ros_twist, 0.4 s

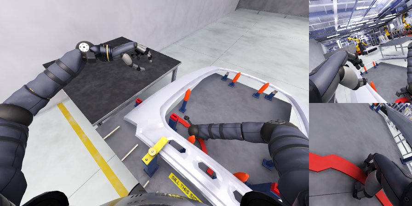R 455 -308 0, 0 0 -100, 38 -93 0, 29, tips 16 16 107, 16 77 108, 7 44 74, -10 40 66, -21 39 59. L 558 38 498, -4 -72 -69, -38 65 -66, 30, tips 15 -24 124, 24 -69 125, 6 -70 125, -10 -40 66, -21 -39 60. Base. Head 0 50. Camera 127 0 759, 64 0 -77, 0 -100 0

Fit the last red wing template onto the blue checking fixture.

right_twist: {linear: {x: -0.002, y: 0.000, z: -0.013}, angular: {x: 0.00, y: 0.00, z: 0.00}}
right_gripper: {position: 0.028}
right_thumb: {thumb_x: 0.000, thumb_y: 0.005, thumb_z: -0.001}
right_index: {index_x: 0.000, index_y: -0.005, index_z: 0.000}
right_middle: {middle_x: 0.000, middle_y: 0.000, middle_z: 0.000}
right_ring: {ring_x: 0.000, ring_y: 0.000, ring_z: 0.000}
right_little: {little_x: 0.000, little_y: 0.000, little_z: 0.000}
left_twist: {linear: {x: 0.000, y: 0.000, z: 0.000}, angular: {x: 0.00, y: 0.00, z: 0.00}}
left_gripper: {position: 0.030}
left_thumb: {thumb_x: 0.000, thumb_y: 0.000, thumb_z: 0.000}
left_index: {index_x: 0.000, index_y: 0.000, index_z: 0.000}
left_middle: {middle_x: 0.000, middle_y: 0.000, middle_z: 0.000}
left_ring: {ring_x: 0.000, ring_y: 0.000, ring_z: 0.000}
left_little: {little_x: 0.000, little_y: 0.000, little_z: 0.000}
cmd_vel: {linear: {x: 0.000, y: 0.000}, angular: {z: 0.000}}
head: {pan: 0.00, tilt: 0.00}
